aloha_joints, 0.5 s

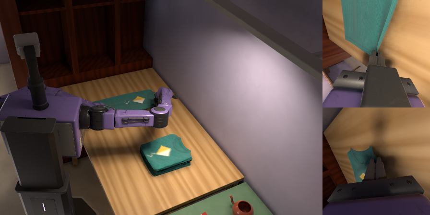R joints 65 88 97 85 -64 -44 -113, 543 -556 804, 57 12 -81, -74 -36 -57, 6. L joints 78 -22 78 83 -77 -133 90, 363 -160 805, 51 25 -82, -74 -36 -57, 4. Torso joints 672. Base. Camera -1060 -436 2119, 76 -7 -64, -2 -100 8
[1.369, -0.378, 1.367, 1.450, -1.339, -2.322, 1.573, 0.05, 1.136, 1.536, 1.696, 1.487, -1.109, -0.776, -1.976, 0.06, 0.672, 0.000, 0.000, 0.000]

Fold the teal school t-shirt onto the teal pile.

[1.378, -0.383, 1.374, 1.449, -1.318, -2.328, 1.576, 0.24, 1.144, 1.542, 1.699, 1.493, -1.120, -0.798, -1.958, 0.22, 0.672, 0.000, 0.000, 0.000]
